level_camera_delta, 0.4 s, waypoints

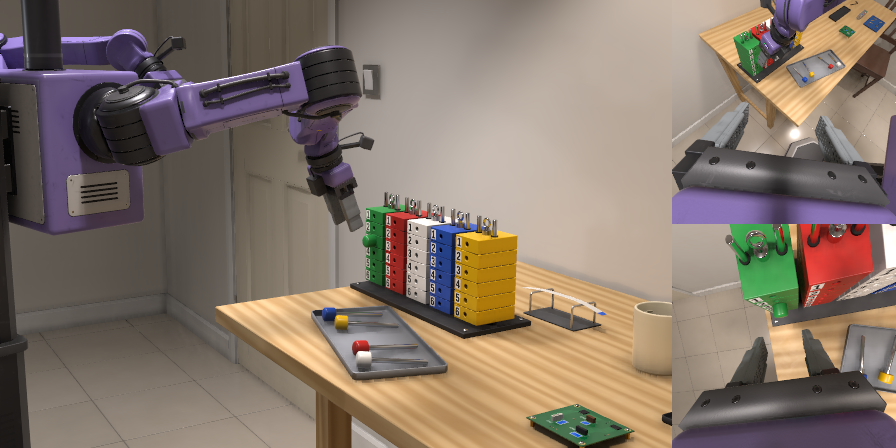R 22 332 1721, 31 92 23, 49 5 -87, 50. L -278 142 1776, 69 66 -31, -42 2 -91, 94. Camera 484, 0 19 98, 100 0 0

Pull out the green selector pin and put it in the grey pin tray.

R535545524500500500497 L500500500
